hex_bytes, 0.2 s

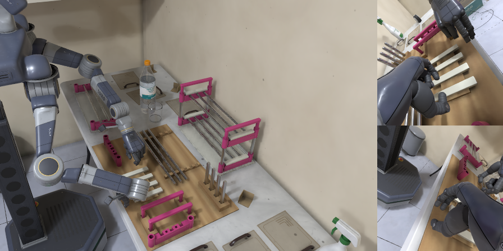R -200 1086 897, -5 99 9, -51 -10 86, 27, tips 15 26 124, 24 68 125, 7 68 125, -10 41 66, -21 39 59. L -185 1048 1086, 5 100 -7, -59 9 80, 16, tips 17 -25 107, 17 -69 108, 6 -44 74, -10 -40 66, -21 -39 60. Base. Camera 1868, 4 61 79, 100 -6 0

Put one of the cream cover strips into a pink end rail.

800800800800800800B8980080080080080080080080080080080080080080080080578D9BA827810901D27800800800800800800800800800800800800800800800800800800
